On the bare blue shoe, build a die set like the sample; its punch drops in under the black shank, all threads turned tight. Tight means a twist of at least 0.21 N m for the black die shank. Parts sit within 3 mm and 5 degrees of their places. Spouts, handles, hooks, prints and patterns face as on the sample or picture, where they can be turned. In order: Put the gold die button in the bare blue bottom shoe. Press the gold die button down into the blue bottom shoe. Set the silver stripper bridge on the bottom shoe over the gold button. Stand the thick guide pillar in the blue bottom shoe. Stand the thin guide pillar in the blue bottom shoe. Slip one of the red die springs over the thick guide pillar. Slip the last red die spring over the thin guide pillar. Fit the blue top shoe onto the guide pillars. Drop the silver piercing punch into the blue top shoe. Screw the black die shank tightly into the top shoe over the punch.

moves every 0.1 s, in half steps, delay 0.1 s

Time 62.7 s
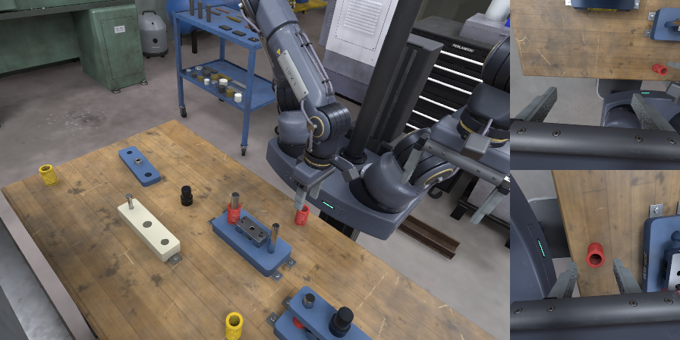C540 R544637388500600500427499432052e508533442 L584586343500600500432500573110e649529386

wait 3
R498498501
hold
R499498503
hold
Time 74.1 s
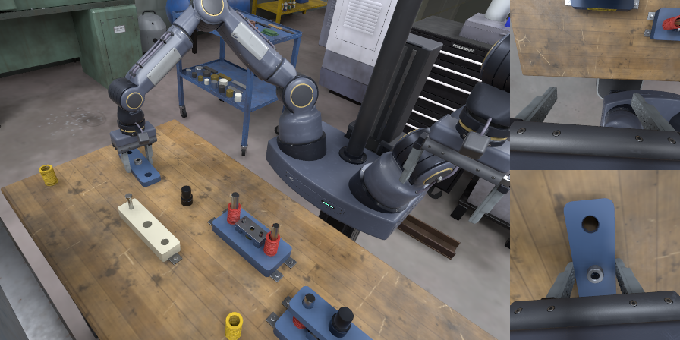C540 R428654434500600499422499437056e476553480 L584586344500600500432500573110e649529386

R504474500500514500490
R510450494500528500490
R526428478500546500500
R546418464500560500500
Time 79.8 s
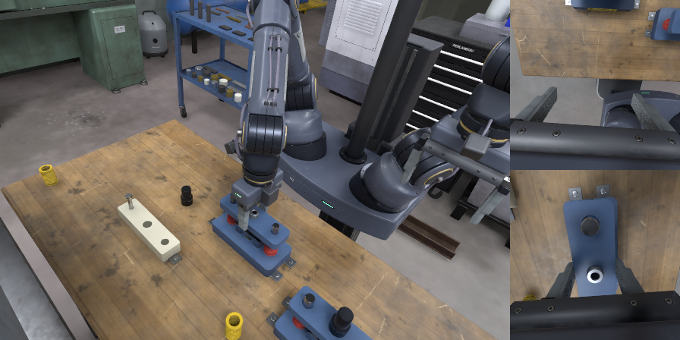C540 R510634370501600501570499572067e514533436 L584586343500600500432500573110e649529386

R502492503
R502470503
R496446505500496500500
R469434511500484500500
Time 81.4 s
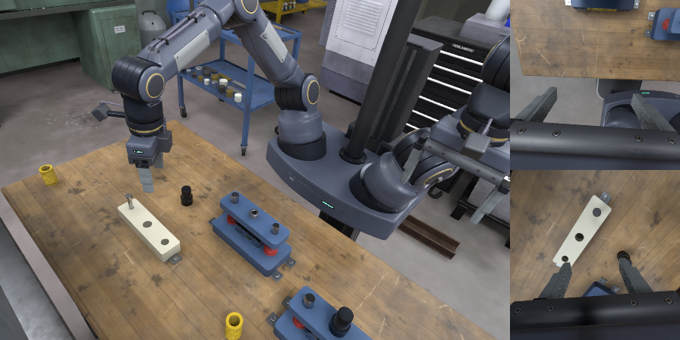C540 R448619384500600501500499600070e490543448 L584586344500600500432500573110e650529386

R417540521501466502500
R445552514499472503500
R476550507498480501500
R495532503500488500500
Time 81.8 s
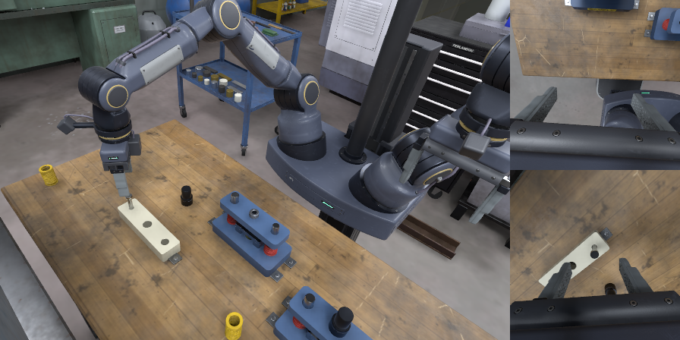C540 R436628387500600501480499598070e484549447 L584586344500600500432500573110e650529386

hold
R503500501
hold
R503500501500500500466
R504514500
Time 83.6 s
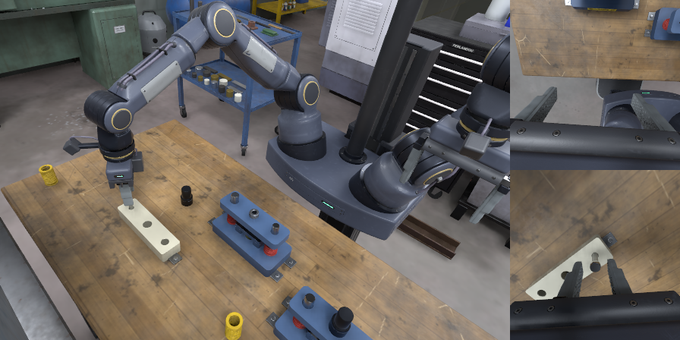C540 R436638387500600501477499597036e481553445 L584586344500600500432500573110e650529386

hold
hold
hold
hold
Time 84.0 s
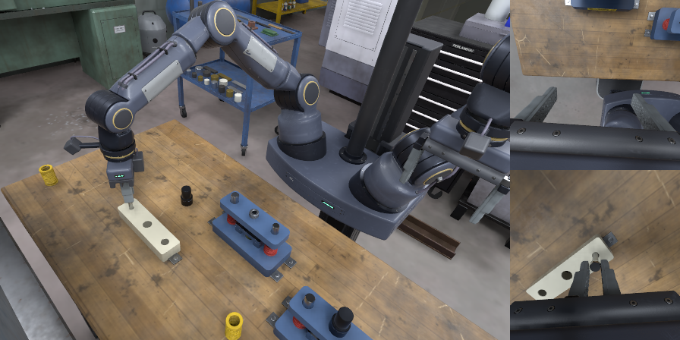C540 R436638387500600500477500597015e481553445 L584586344500600500432500573110e650529386

R501488502
R501468502
R503448501500498500500
R507436500500494500500
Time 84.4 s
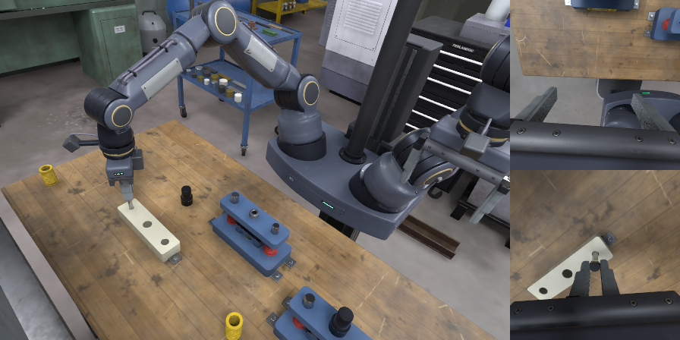C540 R436634387500600500477500597014e483551446 L584586344500600500432500573110e650529386

R527436495500486500500
R558444489500474500500
R583452484500466500500e529464518
R594460482500462500500e528468516
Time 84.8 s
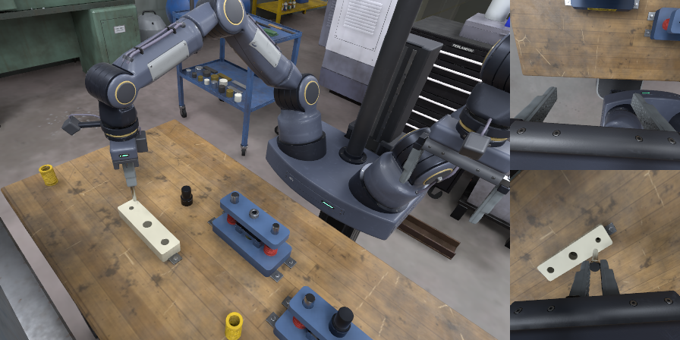C540 R445622385500600500463500593014e488544449 L584586344500600500432500573110e650529386

R592468483500464500500e528472512
R594470482500464500500
R596470481500464500500
R594472482502464499500
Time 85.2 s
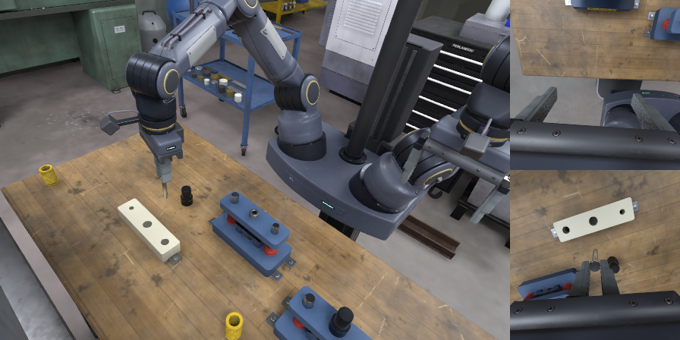C540 R465615381499600500439499579014e495538452 L584586344500600500432500573110e649529386

R593472480502464499500
R593472480500464500500
R594472482499464498500
R597472483499462498500
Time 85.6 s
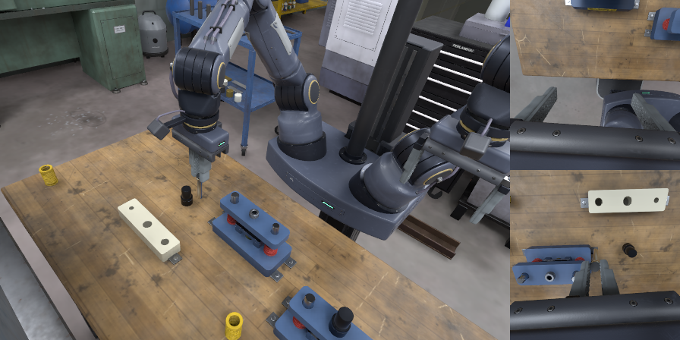C540 R482610377499600501422499563014e499535451 L584586344500600500432500573110e649529386

R594474482500464500500
R594478482500464500500
R577494485500470500500
R553516492500480500500
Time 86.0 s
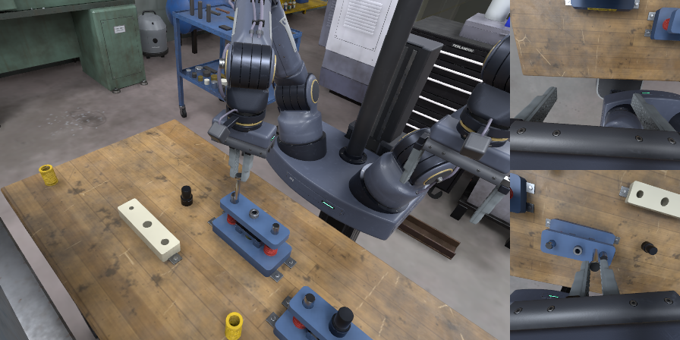C540 R503604372499600500408499539014e504532450 L584586344500600500432500573110e649529386

R526524496499488498500
R507514500
hold
R502498503
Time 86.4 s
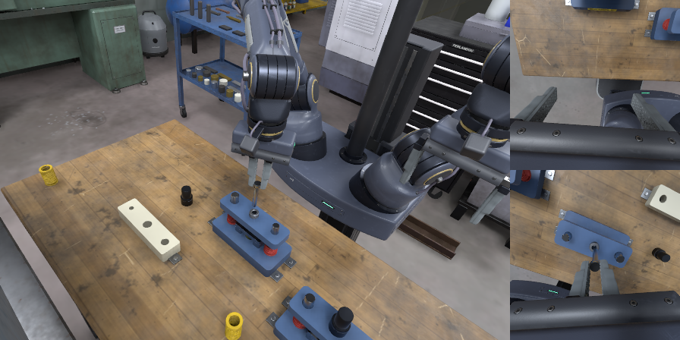C540 R510608371499600500404499529014e505533447 L584586343500600500432500573110e649529386

hold
R501504502
R503512501
R504520502
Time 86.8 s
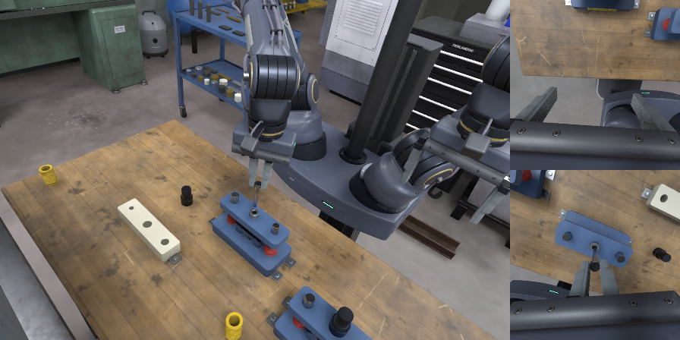C540 R510609371500600500404500529014e505533447 L584586344500600500432500573110e649529386

R504520502
R501522502
R499528503
R499536503
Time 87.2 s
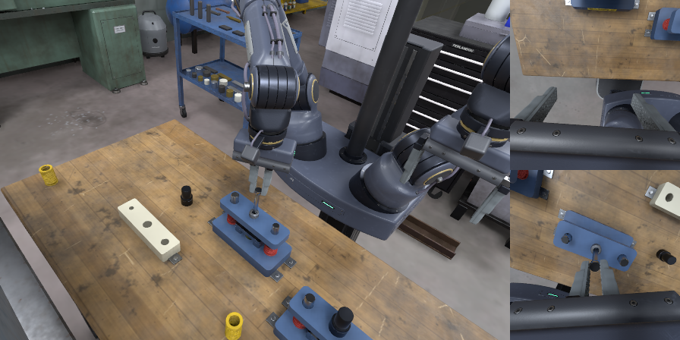C540 R511613370499600500404499529014e504534446 L584586343500600500432500573110e649529386

R501542502e486512488
R501544502
R501542502
R502536503
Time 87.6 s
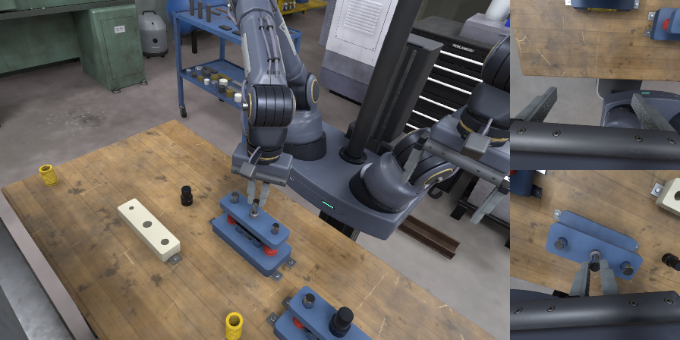C540 R511622370499600500404499529014e502536444 L584586343500600500432500573110e649529386

R502526503
R502514503
R502506503
hold
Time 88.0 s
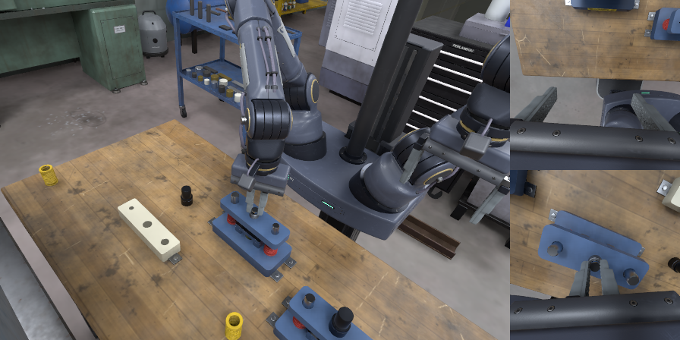C540 R511628371499600499404500529014e501537442 L584586343500600500432500573110e649529386

hold
R501500502502500499531
R501498502
R502496503
R502492503
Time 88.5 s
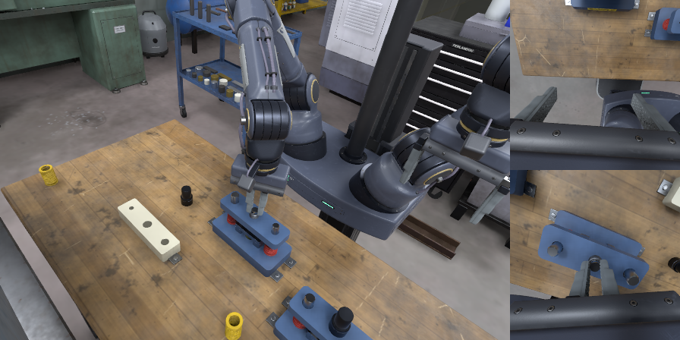C540 R511628370500600500404500529014e501537442 L584586343500600500432500573110e649529386

hold
R499492503500498500500
R496474505500492500500
R487452510498484501500
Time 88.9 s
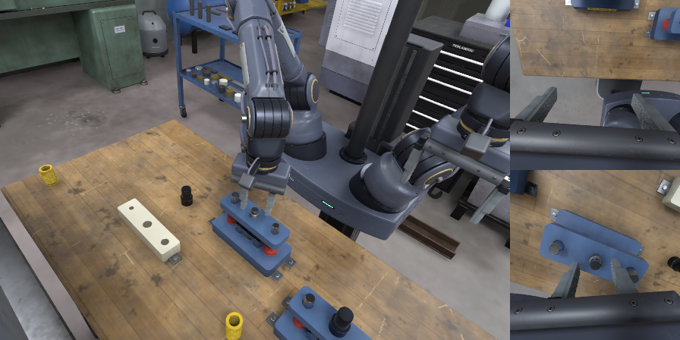C540 R511626371500600500404500528045e501537442 L584586343500600500432500573110e649529386

R463448528498476501500
R440460547500472500500
R423482559500470500500
R418502562500470500500
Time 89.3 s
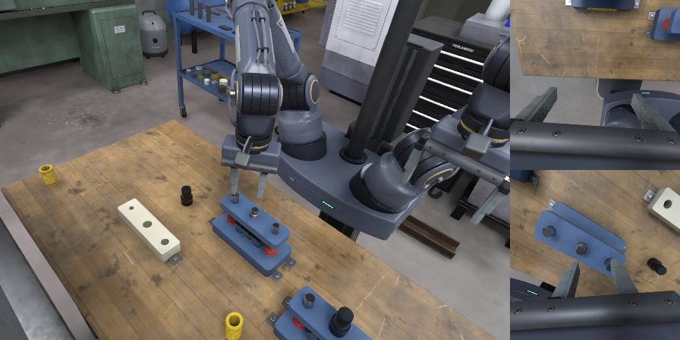C540 R503617376499600499401499513045e500534451 L584586343500600500432500573110e649529386

R415514561501470502500
R415520561501470502500
R422524560500470500500
R422530560500470500500
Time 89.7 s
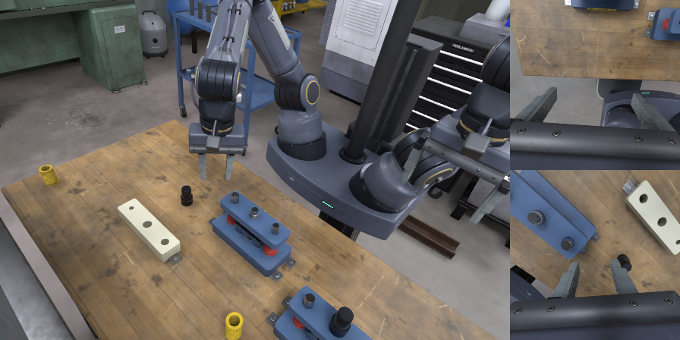C540 R483620390499600500401499487045e495535464 L584586344500600500432500573110e649529386

R427544554501470502500
R439556545501470502500e467524519
R463560528500476500500
R485554514500484500500
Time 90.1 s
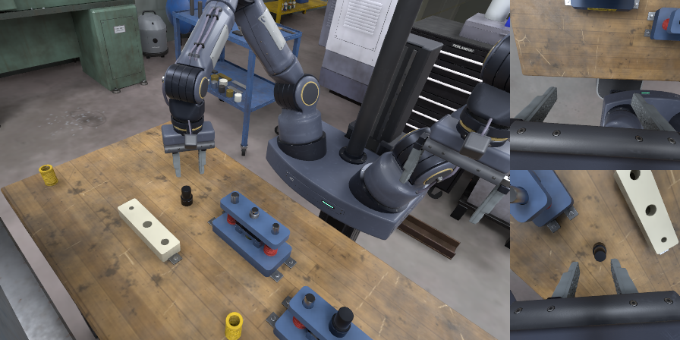C540 R470629400500600500405500468045e491537468 L584586344500600500432500573110e649529386

R498530504501490502500
hold
R503498501498500501500
hold
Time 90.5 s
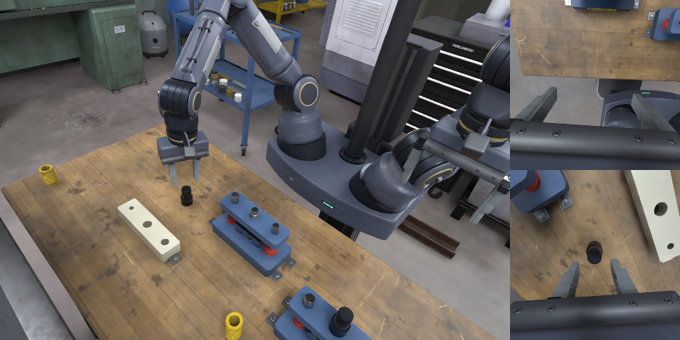C540 R467636401500600500408500460045e487540468 L584586344500600500432500573110e649529386

hold
R502514499
R502530496
R502540499
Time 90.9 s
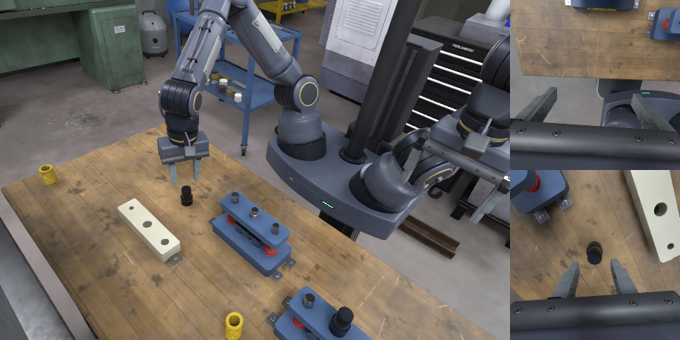C540 R468637401499600499408499460045e487541467 L584586344500600500432500573110e649529386

R501542502
R501536502
R503530501
R501514502
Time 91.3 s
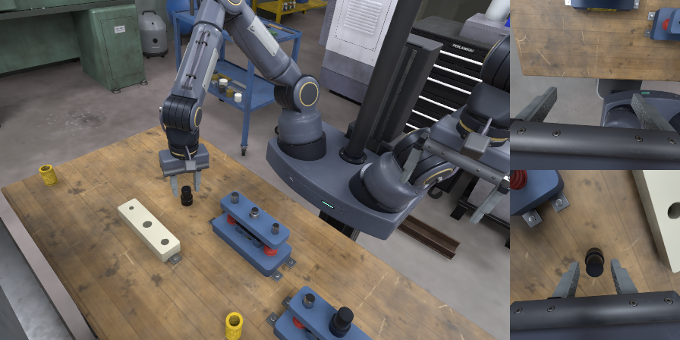C540 R468647401500600499408499461045e483544464 L584586344500600500432500573110e649529386

R501504502
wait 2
R501498502500500500460
R501498502500500500460
R501498502500500500460
hold
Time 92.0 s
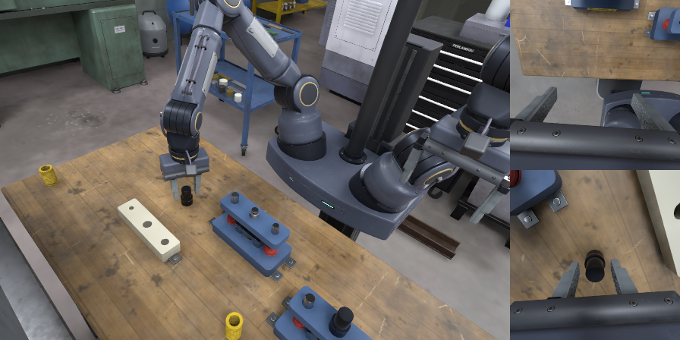C540 R468648401500600499408499460045e483545464 L584586344500600500432500573110e649529386

hold
R502498499500500500467
hold
hold
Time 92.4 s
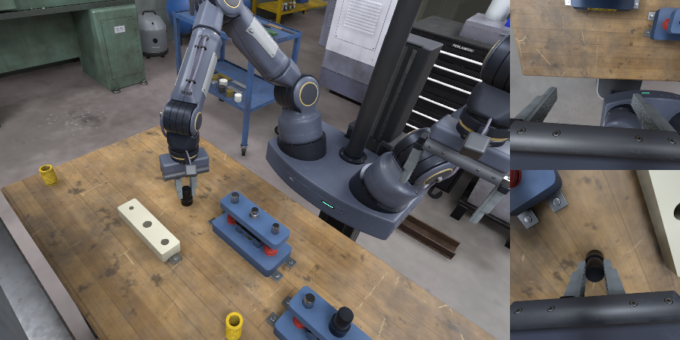C540 R468648401500600500408500460024e483545463 L584586344500600500432500573110e649529386

R501486502500496500500
R501464502500490500500
R506436499500482500500
R515412494500474500500
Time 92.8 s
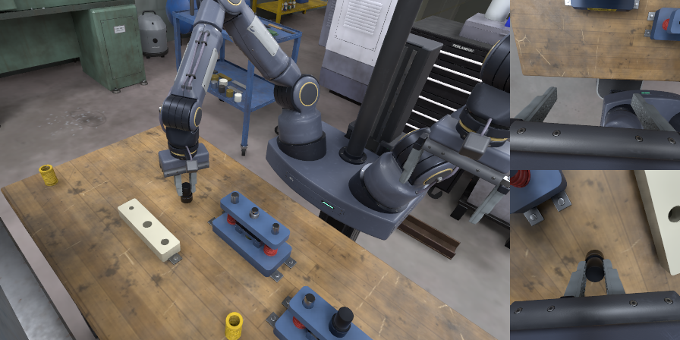C540 R468643401500600500410500456024e484544465 L584586344500600500432500573110e649529386

R525402483500468500500
R539404472500466500500
R555414463500464500500
R564430455500466500500
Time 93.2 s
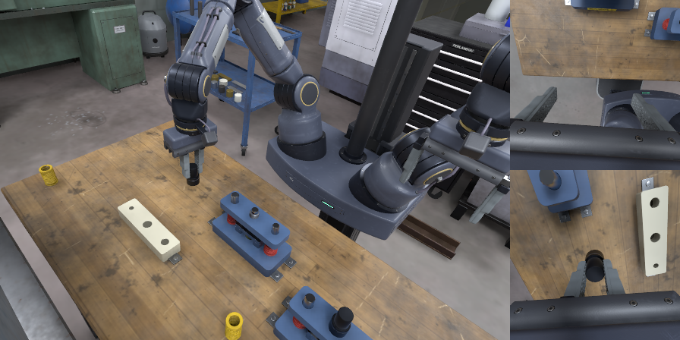C540 R474624396500600500423500436024e490538468 L584586344500600500432500573110e649529386

R575440449500466500500
R581448445500466500500
R582454442500466500500
R584458441499466498500e501508451
